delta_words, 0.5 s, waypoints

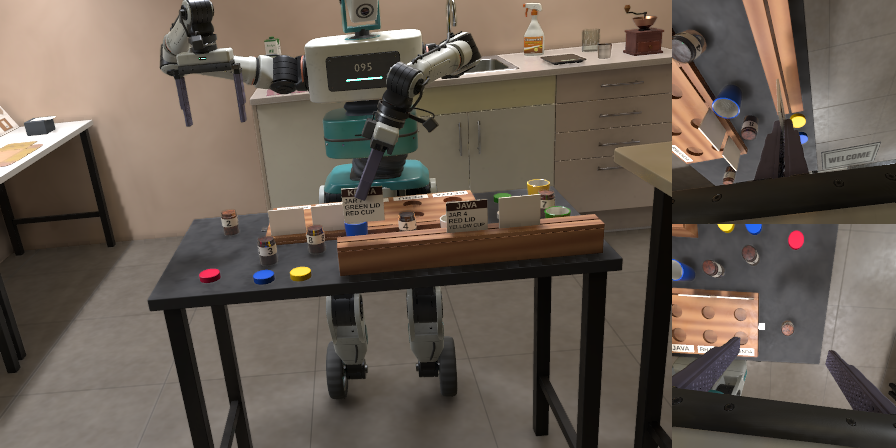R -334 322 1625, 0 100 0, -100 0 9, 128. L 10 464 1364, -42 91 3, -7 0 -100, 3. Base. Camera 642, -4 36 93, 99 10 0

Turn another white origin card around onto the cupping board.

R right 0 tipaway 0 L right 37 up 26 away 62 cw 35 close 3 B499500500
